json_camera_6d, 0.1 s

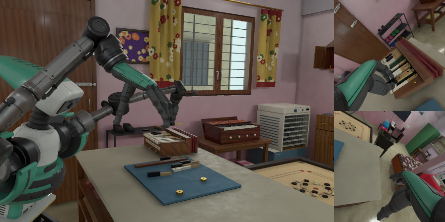R -59 22 628, -2 99 13, 100 3 -6, 96, tips 15 -12 123, 21 106 124, 4 106 125, -13 107 122, -28 104 102. L 30 58 1522, -5 99 12, 40 13 -91, 8, tips 15 -35 125, 24 -59 125, 7 -58 126, -10 -41 59, -21 -40 54. Base. Camera 466, 2 -99 -13
{"right": {"position": [-0.059, 0.022, 0.628], "rotation": [0.062, -0.131, 0.989, 0.998, 0.026, -0.059], "gripper": 0.096, "thumb": [0.015, -0.012, 0.123], "index": [0.021, 0.106, 0.124], "middle": [0.004, 0.106, 0.125], "ring": [-0.013, 0.107, 0.122], "little": [-0.028, 0.104, 0.102]}, "left": {"position": [0.030, 0.058, 1.522], "rotation": [0.913, -0.002, 0.407, 0.404, 0.128, -0.906], "gripper": 0.008, "thumb": [0.015, -0.035, 0.125], "index": [0.024, -0.059, 0.125], "middle": [0.007, -0.058, 0.126], "ring": [-0.010, -0.041, 0.059], "little": [-0.021, -0.040, 0.054]}, "base": [0.000, 0.000, 0.000]}

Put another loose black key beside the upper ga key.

{"right": {"position": [-0.059, 0.023, 0.626], "rotation": [0.062, -0.133, 0.989, 0.998, 0.028, -0.059], "gripper": 0.096, "thumb": [0.015, -0.012, 0.123], "index": [0.021, 0.106, 0.124], "middle": [0.004, 0.106, 0.125], "ring": [-0.013, 0.107, 0.122], "little": [-0.028, 0.104, 0.102]}, "left": {"position": [0.030, 0.057, 1.520], "rotation": [0.913, -0.002, 0.407, 0.404, 0.130, -0.906], "gripper": 0.000, "thumb": [0.016, -0.043, 0.123], "index": [0.023, -0.056, 0.124], "middle": [0.006, -0.055, 0.124], "ring": [-0.010, -0.042, 0.059], "little": [-0.021, -0.040, 0.054]}, "base": [-0.012, 0.020, -0.006]}
